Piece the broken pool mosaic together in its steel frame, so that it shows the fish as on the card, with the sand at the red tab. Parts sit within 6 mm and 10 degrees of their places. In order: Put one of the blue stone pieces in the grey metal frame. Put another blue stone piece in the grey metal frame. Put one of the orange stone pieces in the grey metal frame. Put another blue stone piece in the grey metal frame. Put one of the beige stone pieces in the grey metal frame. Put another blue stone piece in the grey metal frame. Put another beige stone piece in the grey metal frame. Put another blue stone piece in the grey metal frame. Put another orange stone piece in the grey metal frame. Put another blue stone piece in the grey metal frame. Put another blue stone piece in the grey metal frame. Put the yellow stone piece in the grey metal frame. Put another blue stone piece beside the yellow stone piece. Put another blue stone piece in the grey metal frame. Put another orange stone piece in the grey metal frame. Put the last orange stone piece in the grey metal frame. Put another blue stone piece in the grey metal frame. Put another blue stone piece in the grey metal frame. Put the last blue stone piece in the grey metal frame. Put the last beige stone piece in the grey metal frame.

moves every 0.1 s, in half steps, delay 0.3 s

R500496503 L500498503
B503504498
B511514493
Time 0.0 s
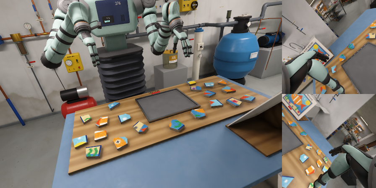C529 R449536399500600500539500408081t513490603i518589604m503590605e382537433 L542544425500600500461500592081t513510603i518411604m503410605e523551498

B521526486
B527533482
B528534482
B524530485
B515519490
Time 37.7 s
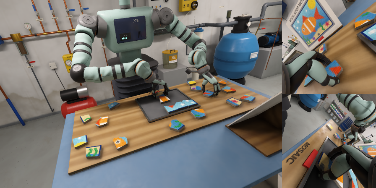C529 R517600429501600498599500517042t513508605i518562605m503563605e422552414 L582601423500600500435500576040t513491604i518439606m503436606e594556511

R499492501t500498500i500503500m500503500 L499472501
R499486501t500494500i500509500m500507500 L496464501499502501500
R499474501t500496500i500509500m500509500 L492460500500508500500
R494466500t500499500 L484460499500516500500e517478494
R487464496t500502500 L477472497500524500500
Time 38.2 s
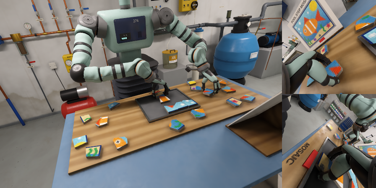C529 R517599429501600498599500517047t513506604i518565605m503566605e422552414 L582597423500600500435500576040t513490605i518439606m503436606e594556511

R479466493500498500500 L470486496499532499500
R469478489500494500500 L463494494500542500500
R459492485501492501500 L455496494500550500500
R445498479501492501500 L446496495500560500500
R435498475503490500500 L441494492500568500500
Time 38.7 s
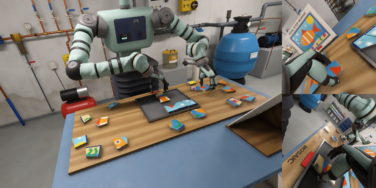C529 R514591428501600498598500518057t513504605i518573605m503574605e420548411 L576591422500600500454500589040t513490605i518439606m503436606e598551510

R425498471501488501500 L434496490500576503500
R416496465501486501500 L431496490500582503500
R412498463501486501500 L428496490499584501500
R409498463501486501500e427470517 L426496489500584500500
R409498463501486501500 L426496489501584501500
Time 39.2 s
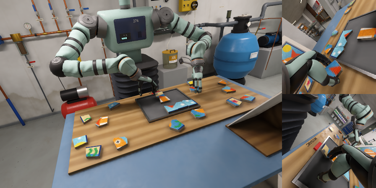C529 R497591421500600499596500528057t513504605i518573605m503574605e405541410 L560591420500600500516500599040t513490605i518439606m503436606e601545508

R408500465501484501500 L426496489500586503500
R409498463501484501500 L428496490500586503500e469506424
R409498463500486500500 L428496490500584500500e457512418
R409498463500486500500 L426494489500584500500
R408498462501486501500 L426496492501584501500
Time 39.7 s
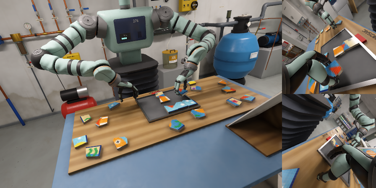C529 R472591410500600500591500541057t513504605i518573605m503574605e384532415 L540591417500600500583500556040t513490605i518439606m503436606e600541492

R409498463501484501500 L428496490501584501500
R411498465500484500500 L428496490500584500500
R415498466499486501500 L429494492500582500500
R422498471500488503500 L432494492500578500500
R433498473501490501500 L439496493497572500500
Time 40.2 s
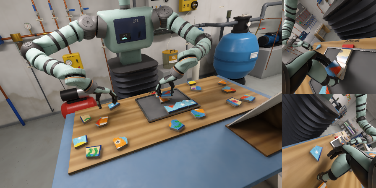C529 R446591400501600500584499554057t513504605i518573605m503574605e372524422 L520591414500600501597500477040t513490605i518439606m503436606e585542468

R443500478500490500500 L446496495497564500500
R456510485499492501500 L455496494499554499500
R466518489500494503500 L462498496499546499500
R477518492 L470508499500538500500
R489512497499498501500 L477516500500528500500
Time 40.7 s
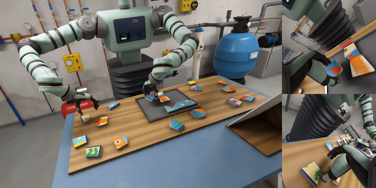C529 R427592392501600500578499562057t513504605i518573605m503574605e367520426 L503591411500600500560501420040t513490605i518439606m503436606e560538449

R496506501 L484514501499518499500
L492510503499512499500
L497506503
R501496501
L500498503
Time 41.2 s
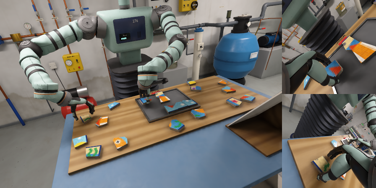C529 R422596390500600500577500564057t513504605i518573605m503574605e367522426 L496594410500600501534501406040t513490605i518439606m503436606e543536444

hold
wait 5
R504496504 L504496504
hold
L504498504t499494500i500504499m500503499
hold
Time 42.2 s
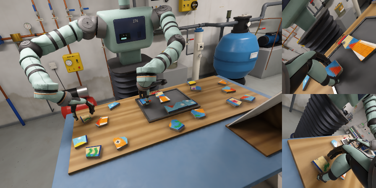C529 R422596390500600500577500564057t513504605i518573605m503574605e367523426 L495595410500600501533500406040t513490605i518439606m503436606e541537444

hold
R504510504t500502500i500497500m500498500 L500498506499502501500
R506522506t500505500i500494500m500495500 L499500510499504504500
R504520504500502500500i500494500 L500504508500504503500
R501512504t500505500i500494500m500495500 L501508504
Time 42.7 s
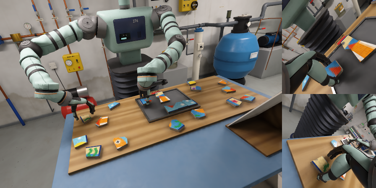C529 R423596390500600500577500564057t513504605i518573605m503574605e368523426 L496595410500600501533500406040t512491605i518439605m503437605e542537444

R500506503t500504500i500495500m500495500 L501510504
Rt500504500i500495500m500495500 L501510504
Rt500504500i500495500m500495500 L500508503
Rt500504500i500501500m500495500 L499504501
Rt500499500i500501500m500495500 L499502501
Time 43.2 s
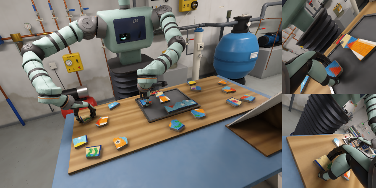C529 R423601390500600500577500564044t513510605i518565605m503568605e369526426 L496598411499600500531501405040t512491605i518439605m503437605e542538445

Rm500495500
Rt500504500i500497500m500499500
Rt500508499i500496499
R501498501
Ri500497500m500498499
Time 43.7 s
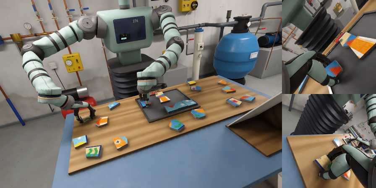C529 R423601390500600500577500564040t513510605i518564605m503561606e369526426 L495600411499600500531501405040t512491605i518439605m503437605e540539445

Ri500496500 Lt501495500i500502500
R503496503 Lt500498500i500501500m500501500
Lt500501500i500499500m500499500
R503492503 Lt500502500i500499500m500498500
R503484503 Lt500502500i500498500m500498500
R503472503 L500492503t500503500i500497500m500497500
R504464504500502500500 L501484504t500506500i500492500m500493500
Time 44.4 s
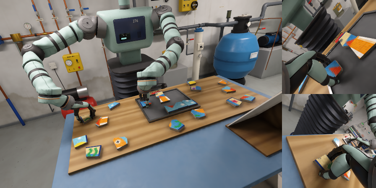C529 R423601390500600500577500564038t513512604i518563605m503562605e369526426 L495600411499600500531501405041t512492605i518439606m503436605e540539445

R511458508500508500500 L503474503t500510500i500485500m500488500
R521460513500514500500 L504466501500498500500t500510500i500485500m500487500
R535472518500522500500 L513462499500492500500t500505500
R548486522500530500500e496488501 L521466493500486500500t500500499
R562494531500540500500 L531478489500478500500t500498500
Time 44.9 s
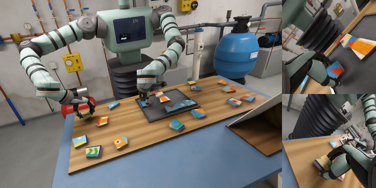C529 R425594391500600500579500562038t513512604i518563605m503562605e367522426 L495597411499600500531501405056t512498605i518430606m503429606e542538445

R572498535500548500500 L542492483500472500500
R582498539500554500500 L557498477500462500500
R588498542500558500500 L566496473500454500500
R591496545499560499500 L571496472500452500500
R592496546499560499500 L572498470500450500500
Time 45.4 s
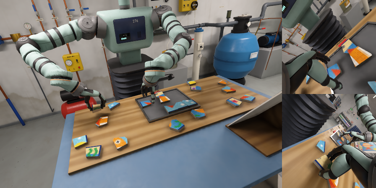C529 R439591397499600500594501533038t513512604i518563605m503562605e365519427 L502591408499600500546500411069t512502605i518420606m503420605e550535445

R593496545499558499500 L573498469499448499500
R595496544499560499500 L573498469500448497500
R593496542499560499500 L573496469500450500500
R592496541497560500500e599622505 L573496469499450501500
R591496542497560500500 L572498470500450500500
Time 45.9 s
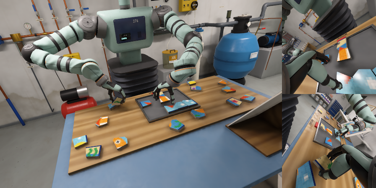C529 R464591409499600501597502478038t513512604i518563605m503562605e372529423 L521591398500600500582500443069t512502605i518420606m503420605e564536449

R589494541497560500500 L572498470499450499500
R581496538497554500500 L566498473499452499500
R571498534496546501500 L558498476499458499500
R557508528496536501500 L547510481499466499500
R542516523497528500500 L535520484500474500500
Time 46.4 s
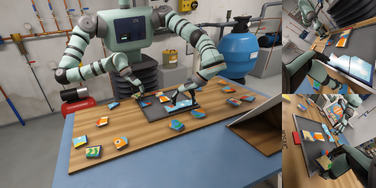C529 R489591419500600502570501428038t513512604i518563605m503562605e400560426 L542591389500600500599500488069t512502605i518420606m503420605e573535454

R527516515500518500500 L523518489500482500500
R514512511500510500500 L511512494499490499500
R506506506497506500500 L503506500
hold
R499500501500500500500
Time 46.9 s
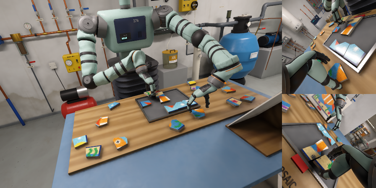C529 R504594426500600501544501410038t513512604i518563605m503562605e423573438 L554595383499600501598500519069t512502605i518420606m503420605e575535455

hold
hold
R499496501
hold
hold
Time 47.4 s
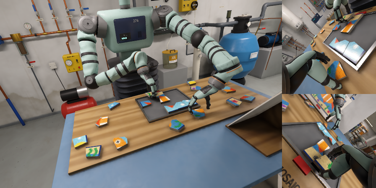C529 R505595426500600500541500409038t513512604i518563605m503562605e424574439 L555596383500600500598500520069t512502605i518420606m503420605e574535455

hold
hold
R496498501
L496496501
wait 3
R497498500500500497500 L496508501499498501500t500497500i500504500m500505500
R496498499500500494500e489494486 L493518501
R496498499500500494500e489492486 L494516503t500497500i500504500
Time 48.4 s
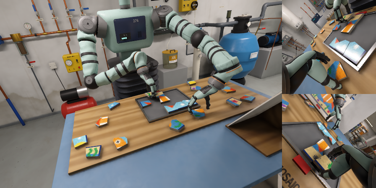C529 R504595426500600500541500409038t513512604i518563605m503562605e424574439 L554596383500600500598500520069t512502605i518420606m503420605e574535455

R494498500501500496500e489494492 L496512501t500497500i500504500m500505500
R496502501 L499506501t500497500i500504500m500505500
R497508500 Lt500497500i500504500m500505500
R500510500503500500500 Lt500497500i500504500m500505500
R501508501507500501500 Lt500497500i500504500m500505500
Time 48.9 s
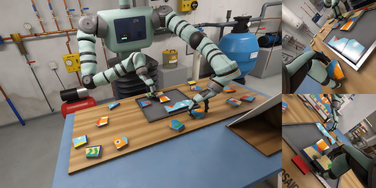C529 R504596426503600500541499409038t513512604i518563605m503562605e421572437 L554600382499600500598501521061t513498605i518425606m503425605e572537454

R501506501510500504500 L497498503t500497500i500504500m500505500
R501504501507500504500 Lt500501500i500500499m500501500
R500502503504500501500 Lt500496500i500502500
R499500501 Lt500495500m500501499
R499500501501500501500t502506500i499496499 Lt500494500i500503500
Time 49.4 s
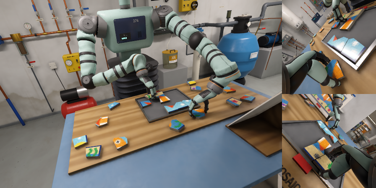C529 R504599426502600505541504409038t513512604i518563605m503562605e421572437 L554601382499600500598501521052t513496605i518430606m503432606e571537454

Lm500503500
Lt501495500i500503500
hold
Rt501504500i500497500
Rt500501500i500499500m500499500
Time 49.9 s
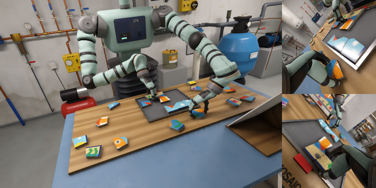C529 R504599426501600508541507409038t513512604i518563605m503562605e422572437 L554601382499600500598501521051t512495605i518431605m503432605e571537454

R500498503t500499500i500501500m500501500
Rt500498500i500501500m500502500
Rt500498500i500502500m500502500
R499492501t500497500i500502500m500503500
R499486501t500494500i500505500m500507500
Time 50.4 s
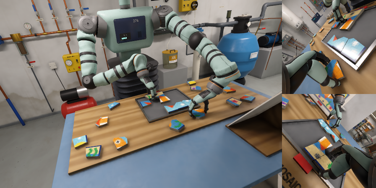C529 R504599426501600508541507409039t513512605i517564605m503563605e422572437 L553601382499600500598501521051t512495605i518431605m503432606e571537454

R501476501499498499500t500497500i500505500
R507466504497492500500
R531462511492470500500i500502500e523478463
R554468517487448499500e528458438
R568490520490434499500e529448431
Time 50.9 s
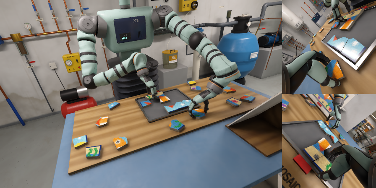C529 R504596426501600508542507409049t513507605i518569605m503569605e423573437 L553601382499600500598501521051t512495605i518431605m503432606e571537454

R574512520496430499500
R561516515499440499500
R542512511501456499500
R521508507503476497500
R506504503
